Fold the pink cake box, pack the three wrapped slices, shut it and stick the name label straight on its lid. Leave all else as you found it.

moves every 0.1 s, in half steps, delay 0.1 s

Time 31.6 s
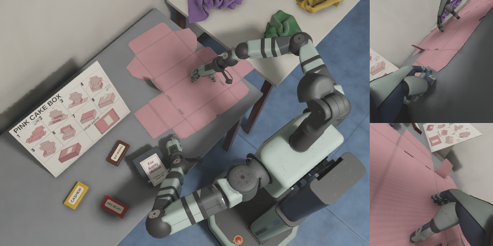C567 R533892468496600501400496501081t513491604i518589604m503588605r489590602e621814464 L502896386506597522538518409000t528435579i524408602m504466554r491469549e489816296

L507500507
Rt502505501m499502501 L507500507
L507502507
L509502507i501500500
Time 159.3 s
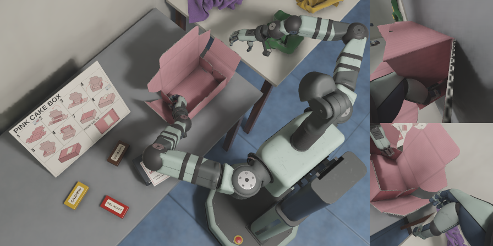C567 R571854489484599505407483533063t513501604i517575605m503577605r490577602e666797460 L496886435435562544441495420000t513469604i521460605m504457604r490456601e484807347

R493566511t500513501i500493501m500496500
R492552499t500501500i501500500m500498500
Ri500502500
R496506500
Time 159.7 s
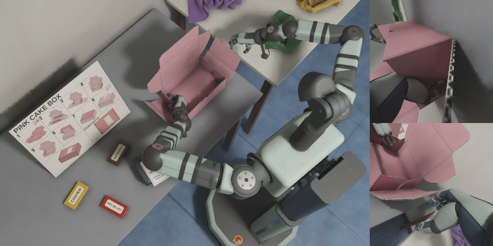C567 R571866492484599506407483533051t513509605i518571606m503574605r490574602e664800461 L496886435435563544441495420000t512469604i521460605m504457604r490456601e484807347

hold
hold
R475492481500486500500
R453484462500470502500
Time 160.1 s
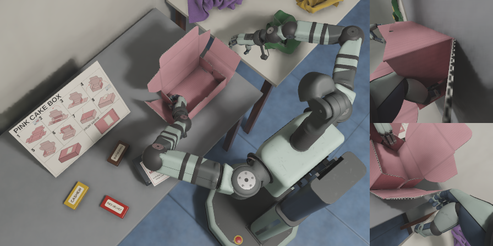C567 R569865490483598505406483529057t513505604i517574606m503574605r490574602e663800462 L496886435435562544441495420000t512469604i521460605m504457604r490456601e484807347

R438492455502454514500
R436510458501444526500e473532511
R441534463500440534500
R444546473497440539500
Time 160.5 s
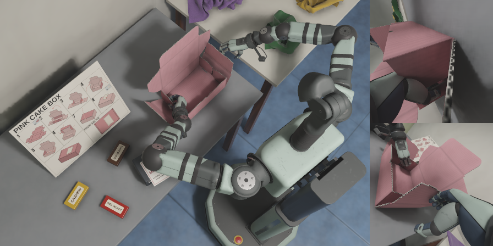C567 R556866481468595497406467493057t513505604i517574606m503574605r490574602e657805464 L496886435435563544441495420000t512469604i521460605m504457604r490456601e484807347

R454542486491442539500
R463530495489442538500i500500499
R471516498486446532500
R471510496485452526500i501503499
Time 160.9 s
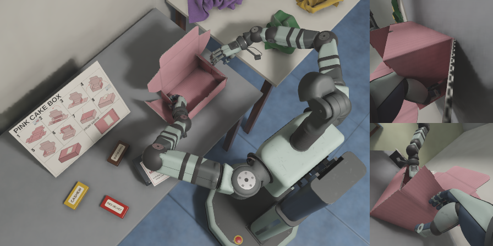C567 R549872478450582473428443461055t513505604i516570605m503574605r490574602e641818465 L496886435435563544441495420000t512469604i521460605m504457604r490456601e484807347

R470512488490462515500i502505500
R469514482497472504500i502507500 L494524499
R471514479505484491500i502507501
R473516479515494478500i501503500
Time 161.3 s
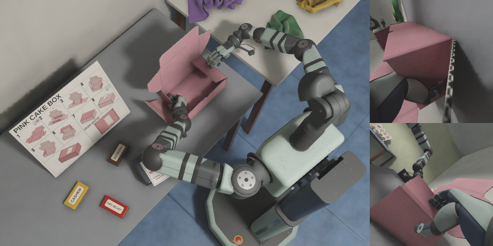C567 R544874475453578460441438448057t513505604i518576605m503573605r490574602e627825463 L496886435436563544441495420000t513469604i521460605m504457604r490456601e484807347

R470516473526500465500i499499500
R470516471533502458500
R477520479537502455500i499498500
R487524490535500457500
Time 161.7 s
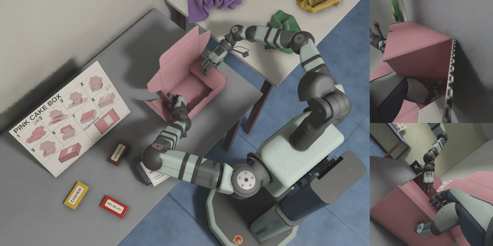C567 R539877471475595479428468438059t513504604i518575605m503575605r490574602e621809464 L495886435435563544441495420000t513469604i521460605m504457604r490456601e484807348

R495518495521500473500
R498508498507500489500
hold
Rt500502500
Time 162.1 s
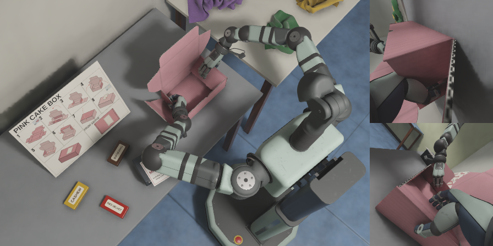C567 R539879470486598488426482436059t513504604i518574605m503575605r490574602e616804462 L496886435435563543441495419000t513469604i521460605m504457604r490456601e484807348

Rt500503500i500498500r500499500
R498508500503500496500t500505500i500494500m501500500r500495500
R498516500509500489500t500501500
R498518500510500487500t500508500m500497500r500496500
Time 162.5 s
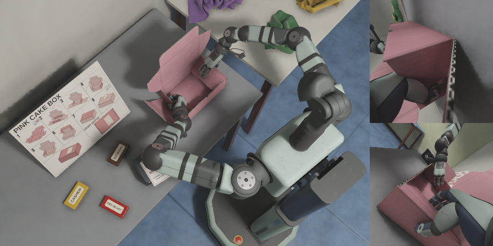C567 R539881471490599491425487435055t513506604i517572605m504576605r490571602e615803462 L496886435435562543441495419000t513469604i521460605m504457604r490456601e484807348

R500516500510500487500i500497500m500498500r500499500
R502514502507500491500t500509500i500497500m500496500r500499500
R502514502503500494500i500496500m500497500r500498500
R502512504i500495500m500496500
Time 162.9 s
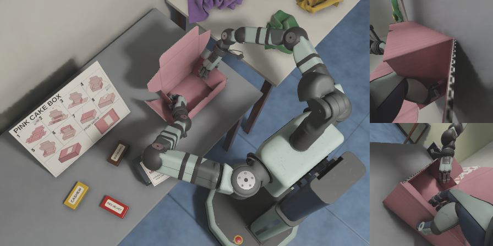C567 R540883471497600497424496435047t512511604i517569605m504572605r490569602e612801460 L496886435435563543441495419000t512469604i521460605m504457604r490456601e484807348

R502512504t501505500i500495500r500498500
R504510503500500500500t501506500i500495500m500497500r500498500
R504508503i500495500m500497500r500499500
R505508505t500505500i500494500m500497500
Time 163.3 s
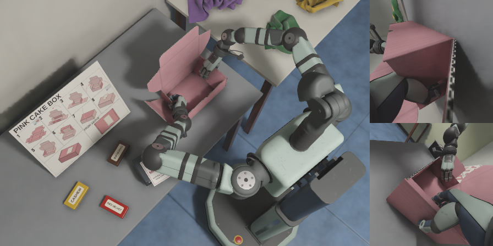C567 R541885472497600498425496435039t513515605i517566605m504569605r490567602e612802460 L496886435435563543441495419000t512469604i521460605m504457604r490456601e484807348

R505508505498500502500t500505499i500494500m500497500r500499500
R505506505495500505500t500506499i500493500m500496500
R505504505493500507500t500507499m500496500
R507504505493500509500t500507499i500493499m500496499r500499500
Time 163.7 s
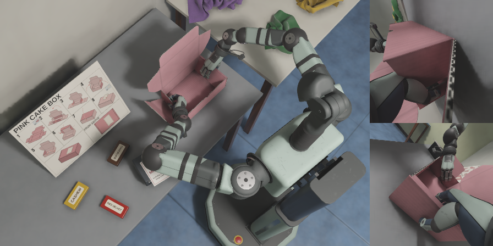C567 R542886473494600495425492435031t513520604i517562605m504565605r490567602e613804461 L495886435435563543441495419000t512469604i521460605m504457604r490456601e484807348

R507504505493500511500t500508498i500492498m500496499
R505506505491500511500t501508498i500491498m500495499r500498500
R505506507489500511500t501508498i500491498
R505504505489500511500t501507499i500492499m500497500r500498500
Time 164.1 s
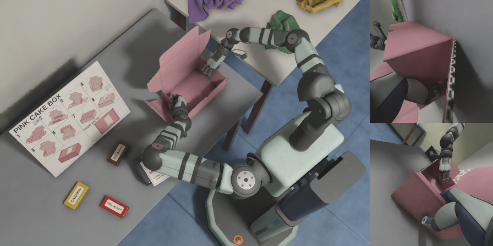C567 R543887474487598488426482435020t513527602i517558605m504560604r490565602e617809462 L496886435435563543441495419000t513469604i521460605m504457604r490456601e484807348

R505504505491500511500t501507499i500492499m500497500r500498500
R502504504495500507500t501507498i500491498m500497499r500498500
R502504502t501508498i500490497m500496499r500498500
R500502500t500508497i500491497m500496499r500498500
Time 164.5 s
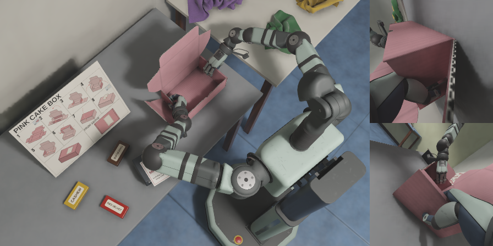C567 R544887475482597484427476436010t514531602i517552604m504556604r490563602e619812463 L496886435435563543441495419000t513469604i521460605m504457604r490456601e484807348

Rt500509498i500492498r500498500
Rt501510497i500493498m500497500r500497500
Rt501511497i500492498m500497500
Rt501513495i499490497m500496500r500497500
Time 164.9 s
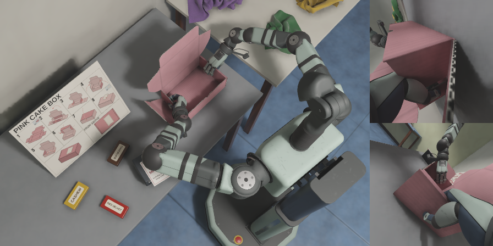C567 R544887475482597484427476436006t513533602i518550604m504553604r490560602e619812463 L496886435435563543441495419000t513469604i521460605m504457604r490456601e484807348

R498504498t502514494i499489496m500496499r500497500
R498508498t502516494i499488496m500496499r500497499
R498510498t502517493i500487495m500496499r500497499
R498512498t502518492m500495498r500497499
R498512498498500500500t502519491i500486494r500498500
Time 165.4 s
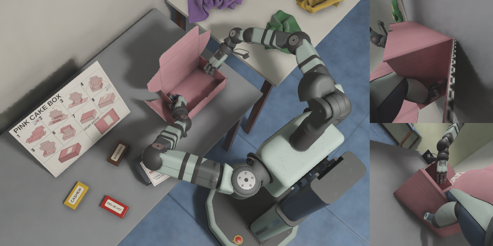C567 R544887475482597485427476436004t513533602i518549604m504551604r490556601e619812463 L496886435435562543441495419000t513469604i521460605m504457604r490456601e484807348

hold
R498510498t503521490i499485494m500494498r500499500
hold
Rt503522489i499484493m500494497r500498500
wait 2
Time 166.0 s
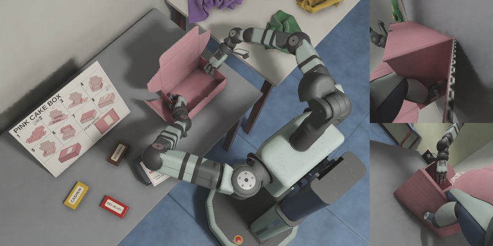C567 R544887475482597485427476436004t513533602i519549604m504551604r490554601e618812463 L496886435435562543441495419000t512469604i521460605m504457604r490456601e484807348

hold
Rr500498500 L494524497t501487495i497506497m500502499r500501500
L494522497t500498500i499501500m500501500r500501500
L494520497t500501500i500499500m500499500r500499500
L494518497
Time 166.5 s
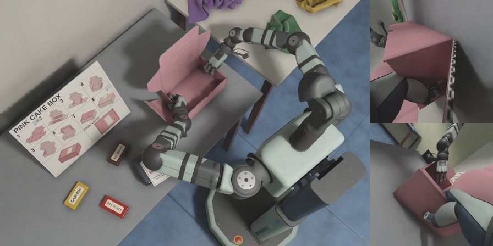C567 R544887475482597485427476436004t514533602i521548604m504551603r490553601e618812463 L495886435435562543441495419000t512471604i520459605m504457604r489456602e484807348

Ri495484492m500493497r500497499 L494514497t501500500i501499500m500498500r500498500
L496508497t501500500i501499500r500498500
L496502499t501503499i502494500m500495500r500495500
Ri503485493 L496494499t501508499i500487500m500491500r500492500
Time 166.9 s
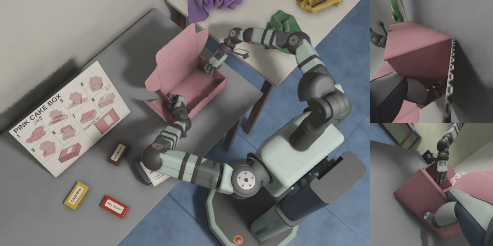C567 R544888475482597484427476436004t513533602i513549604m503551603r490553601e619812463 L495886435434562543441494420003t512472605i521458605m504455604r490454602e484806347

L498486498t500511500i499486501m500489501r500492500
L500478500t500511500i497489500m500491501r500491501
L502474500t500504500
L502470498500500498500t500499501i498498500
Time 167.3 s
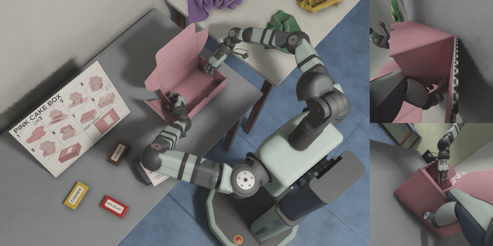C567 R543888475482597484427476436004t514533602i519549604m503551603r490553601e619812463 L495882435434560544441494420026t513483604i520444605m504444605r490445602e484804346

R502508498 L507458493496496482500t500496500
L513442488491492463500i499500500
L514430482488488453500i499500500e496452456
R501510496t502521490i497484493r500497499 L509424479490482449500t500499500
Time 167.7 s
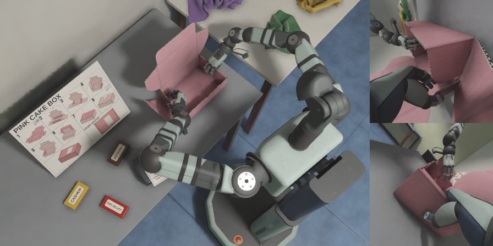C567 R543887475482597484427476436004t514533602i520549604m503551603r490553601e619812463 L497873433444572540443501418024t513480604i518443605m504443605r490442602e484795339

L503414477494474448500
L497408476497466446500
L495404474499462446500
L493410475499464448500
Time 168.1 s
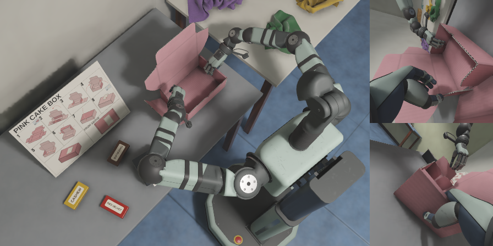C567 R544888475482597484427476436004t513533602i515549604m503551603r489553601e619812463 L498855428469590530464518408024t513479604i518442605m504443605r490442602e485787328

L496442484500478466500
L497480494
L500498502
L500500502
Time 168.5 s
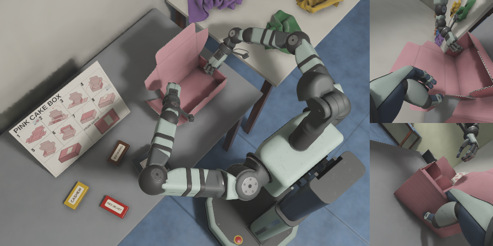C567 R544888475482597484427476436004t513533602i515549604m503551603r489552601e619812463 L498845425484595527481524405024t513479604i518442605m504443605r490442602e485785323

hold
hold
L500500502
Rt502520491i502485493m501492496r501496499
L500502502
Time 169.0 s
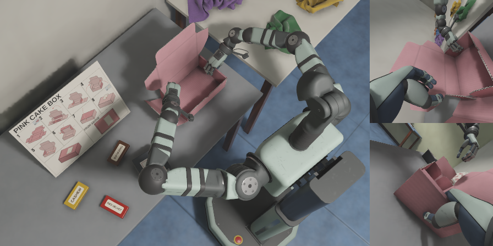C567 R544888475482597484427476436004t513533602i515549604m503551603r489552601e619812463 L498845425483595527480524405024t513479604i518442605m504443605r490442602e485785323

hold
R502508498
hold
L489502479499486494500t500504500i500496500m500495500r500496500
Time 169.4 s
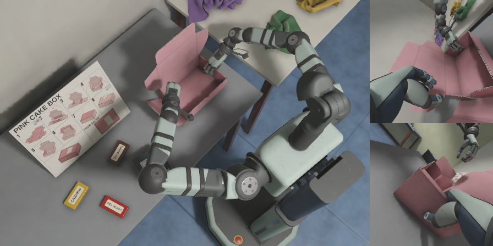C567 R543887475482597484427476436004t513533602i517549604m504550603r490552601e619812463 L498846425483595527480524405024t513479604i518442605m504443605r490442602e485785323

L469506443496464484500t500507500i500493500m500492500r500492500
L453512415495448478500t500510500i500490500m500489500r500490500e499530426
L448516406493444477500t500511500i500489500m500489500r500489500
L447524418493452479500t500511500i500490500m500490500r500490500
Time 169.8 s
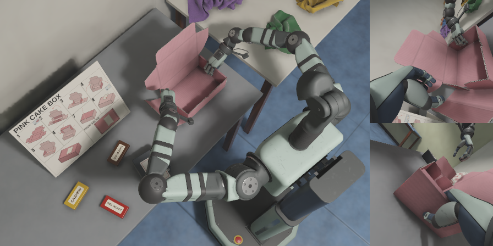C567 R543887475482597484427476436004t513533602i517549604m504550603r490552601e619812463 L491848412488597521509522403039t513486604i518434605m504434605r490434602e486790310

R502510498 L452534441496462484500
L459550465497476490500t500504500
L466562484
L479566497
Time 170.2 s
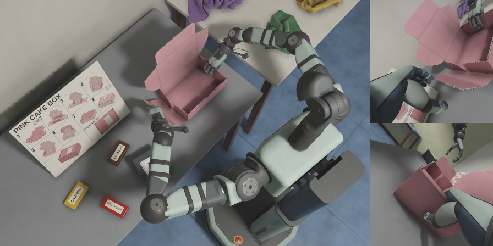C567 R543887475482597484427476436004t513533602i517549604m504550603r490552601e619812463 L482856401494598517534518408056t513495604i518426605m504426605r489426602e486796303

Rr500496498 L494562503
L503548506
hold
hold
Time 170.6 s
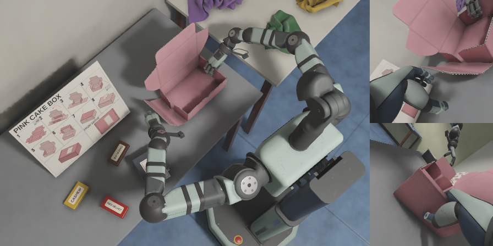C567 R543888475482597484427476436004t513533602i517548604m504550603r490552601e619812463 L480868401494598516534517407057t513496604i518426605m504426605r489426602e485799305

L502498500
hold
L502500500
hold
L504500500
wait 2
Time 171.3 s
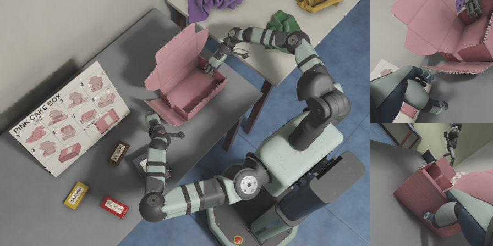C567 R543888475482597484427476436004t513533602i517548604m504550603r490552601e619812463 L480868401494598517534518408057t513496604i518426605m504426605r489426602e485799305

hold
L516492516500506500500
L530484532500512500500
L537476538500516500500
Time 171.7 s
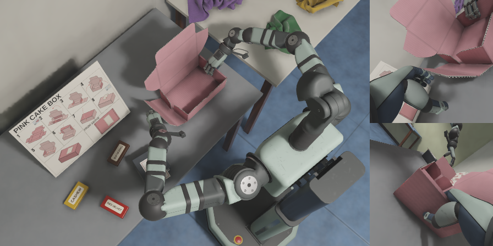C567 R543888475482597484427476436004t513533602i517548604m504550603r490552601e619812463 L483866405495598517530517406057t513496604i518426605m504426605r489426602e485797308

L535476538502520500500
L538490546514536500500
L541510553526552501500
L537532554534560500500
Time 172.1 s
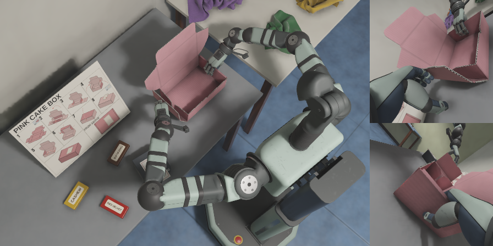C567 R543888475482597484427476436004t513533602i517548604m504550603r490552601e619812463 L491864415499597526506526404057t513496604i518426605m504426605r489426602e483797314

L531546551538562497500
L517542540539560491500e492558545
L508528531539558487500
L503516526534554486500i500498500
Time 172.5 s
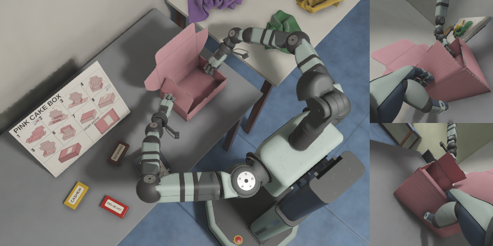C567 R543888475482597484427476436004t513533603i517548604m504550603r490552601e619812463 L495871424519586547468551420055t513495604i517429605m504426605r489426602e481807323

L507510527526548485500
Rt502519492i500486494m500492496r500495498 L513510527517540490500i501495500
L517514526505528495500i501494500
L521514524491514507500
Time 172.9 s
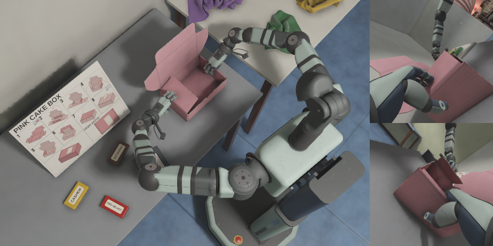C567 R543887475482597484427476436004t513533603i519548604m504550603r490552601e619812463 L497873429540577550452564440057t513496604i517426605m504427605r489426602e482816335

L523514521478504517500i501499500
Rt501520491 L528514527467500528500i500501500
L530518529458500536500i500502500m499500501
L523518521456500538500
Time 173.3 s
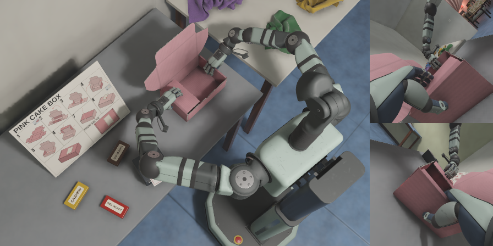C567 R543887475482597484427476436004t513532603i519548604m504550603r490552601e619812463 L502877434527591532441541430058t513496604i518425605m504425605r489426602e484805345

L511518511460500535500
L504512503475500523500
Lm500501501
Lm500502501
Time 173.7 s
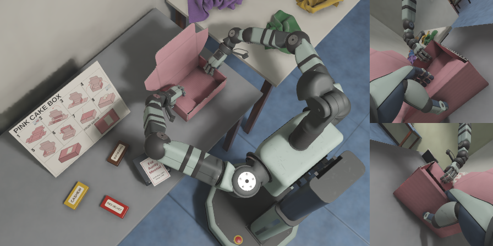C567 R543888475482597484427476436004t513533603i519548604m504550603r490552601e619812463 L503879435511598513437517425058t513496604i518426605m503425605r489426602e487796354

L500502500
Lt500498500i500501500m501501500
L502506500495500505500t500495500i500504500m501500499r500504500
L502514500489500509500t500498500i500505500
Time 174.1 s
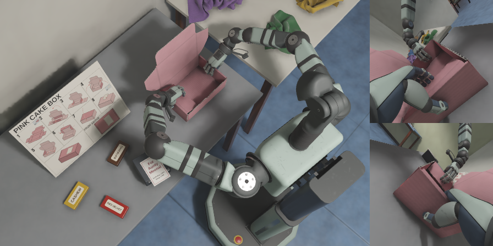C567 R543887475482597484427476436004t513533603i519548604m504550603r490552601e619812463 L503880435510599512437516424056t513495604i518427605m503425606r490426602e488796354

Rm500492495r501494497 L500516500487500512500t500500501i500501500r500504500
L500514498489500511500t500492500i500503500m500502500r500501500
L498512496491500507500r500501500
L497512494493500505500
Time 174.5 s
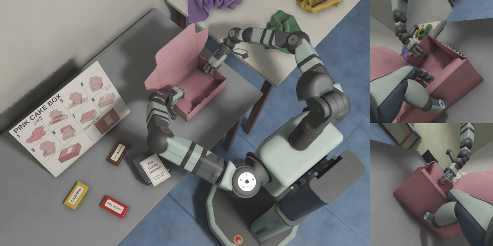C567 R543888475482597484427476436004t513533603i519548604m503550602r490551600e619812463 L502883435503600504436505423050t512491605i518429605m504426605r490429602e490794358

L497510494t501494500i500505500m500503500r500502500
L497510494i500506500m500504500
L497508494t500495500m500504500r500502500
L497506494i500505500m500504500r500503500
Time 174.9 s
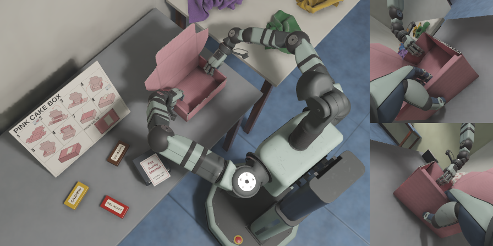C567 R543888475482597484427476436004t513533603i519548604m503550602r490551600e619812463 L501884434502600503436504423042t513486605i518432605m504430605r490431602e490795359

L495506493502500500500t500495499i500506499m500504499r500501500
L495506493504500498500r500501500
Rt502520491i497485493r500495497 L495504493503500496500t500495499m500504500r500501500
L495502495505500495500i500504500
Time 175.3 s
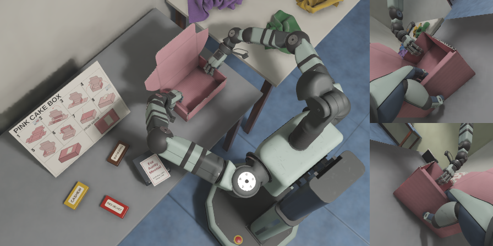C567 R543888475482597484427476436004t513533603i518548604m503550602r490551600e619812463 L501886433504600505436506423034t513481604i518435605m504433605r490432602e489796357

L495502493509500493500t500497500i500504500
Ri502487495m501491496r501496498 L495504493511500491500t500496500i500505500m500503500r500501500
L495506491511500491500t500495499i500506499m500504499
L495504493511500491500t500494499i500507499m500504499r500502500
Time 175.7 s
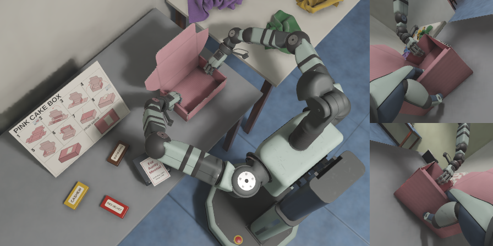C567 R543888475482597484427476436004t513533603i515549604m504550603r490552600e619812463 L500886432509599512437515424028t513477604i518438605m504436605r490433602e487799354

L495502493511500491500t501494498i500507499m500505499
L495502495507500493500t501494499i500507499
Lt501494499i500507499m500504500r500502499
Lt500494499i500507499m500504500r500502499
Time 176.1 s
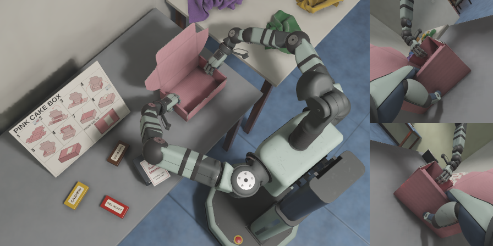C567 R543888475482597484427476436004t513533603i515549604m504550603r491552600e619812463 L499887431514598517437522425017t514471602i518442604m504440604r490435602e486802351

Lt500493498i500508499m500504500r500502500
Lt500492497i500508498m500504499r500502500
Ri502486494m500491495r500496498 L498500498504500498500t501490497i500509498m500504499
L496500497t501489497i499509498m500505499r500502500
L496502497502500498500t501488496i499510498r500502500
